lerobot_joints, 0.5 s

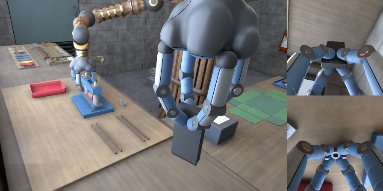R joints 43 74 -98 110 71 -88 28, 616 -130 889, 0 0 -100, 76 66 0, 15, tips 0 -17 178, 19 1 178, 0 17 177, -16 0 177. L joints 8 99 85 54 -94 -100 -90, 744 682 1192, 0 -1 -100, -88 47 0, 17, tips 0 19 178, 17 3 177, -4 -18 178, -19 -4 177. Torso joints 357. Base. Camera 990 857 1362, -56 -70 -44, -80 60 7
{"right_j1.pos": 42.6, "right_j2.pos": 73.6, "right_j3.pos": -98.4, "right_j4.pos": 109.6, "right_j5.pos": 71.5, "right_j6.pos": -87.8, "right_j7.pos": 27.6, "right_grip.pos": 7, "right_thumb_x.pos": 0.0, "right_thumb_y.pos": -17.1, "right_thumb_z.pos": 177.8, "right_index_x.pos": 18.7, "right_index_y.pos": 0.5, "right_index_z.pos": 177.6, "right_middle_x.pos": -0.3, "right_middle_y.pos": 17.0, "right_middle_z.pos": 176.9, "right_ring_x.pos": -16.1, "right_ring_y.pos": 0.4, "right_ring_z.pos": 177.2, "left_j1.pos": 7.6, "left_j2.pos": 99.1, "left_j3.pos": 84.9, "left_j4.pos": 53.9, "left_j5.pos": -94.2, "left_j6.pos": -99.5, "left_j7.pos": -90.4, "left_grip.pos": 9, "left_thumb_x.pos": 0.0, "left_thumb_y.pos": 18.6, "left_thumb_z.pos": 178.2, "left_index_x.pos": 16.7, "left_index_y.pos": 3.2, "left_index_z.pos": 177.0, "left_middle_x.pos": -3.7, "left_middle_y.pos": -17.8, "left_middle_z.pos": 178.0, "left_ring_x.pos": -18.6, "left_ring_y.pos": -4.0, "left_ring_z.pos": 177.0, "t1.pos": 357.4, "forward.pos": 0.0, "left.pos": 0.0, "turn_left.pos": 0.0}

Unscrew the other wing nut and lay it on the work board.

{"right_j1.pos": 42.8, "right_j2.pos": 73.7, "right_j3.pos": -98.1, "right_j4.pos": 110.0, "right_j5.pos": 71.6, "right_j6.pos": -88.0, "right_j7.pos": 27.8, "right_grip.pos": 10, "right_thumb_x.pos": 0.0, "right_thumb_y.pos": -20.4, "right_thumb_z.pos": 177.7, "right_index_x.pos": 21.9, "right_index_y.pos": 0.6, "right_index_z.pos": 177.8, "right_middle_x.pos": -0.4, "right_middle_y.pos": 20.3, "right_middle_z.pos": 177.1, "right_ring_x.pos": -19.3, "right_ring_y.pos": 0.6, "right_ring_z.pos": 177.3, "left_j1.pos": 7.6, "left_j2.pos": 99.2, "left_j3.pos": 84.8, "left_j4.pos": 54.0, "left_j5.pos": -94.2, "left_j6.pos": -99.7, "left_j7.pos": -90.5, "left_grip.pos": 1, "left_thumb_x.pos": -3.0, "left_thumb_y.pos": 2.6, "left_thumb_z.pos": 169.0, "left_index_x.pos": 1.5, "left_index_y.pos": -10.6, "left_index_z.pos": 167.9, "left_middle_x.pos": 10.3, "left_middle_y.pos": 0.9, "left_middle_z.pos": 166.8, "left_ring_x.pos": -1.7, "left_ring_y.pos": 11.0, "left_ring_z.pos": 166.1, "t1.pos": 357.5, "forward.pos": 0.2, "left.pos": 0.0, "turn_left.pos": 0.0}
